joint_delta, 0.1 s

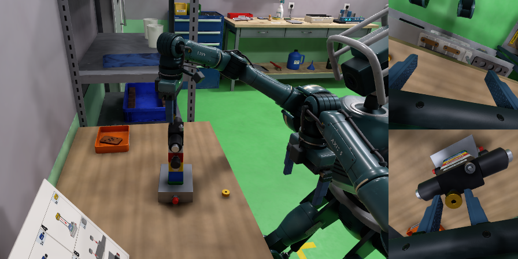R joints 119 27 -97 57 -71 109 -121, 548 -218 263, 0 0 -100, 45 89 0, 36. L joints 104 32 -68 124 118 -106 98, 290 94 188, 0 0 -100, 0 100 0, 110. Torso joints 252. Base. Camera 734 556 646, -28 -83 -48, -95 30 3

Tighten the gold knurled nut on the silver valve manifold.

R508498483500510493232500 L500500500499500500500500
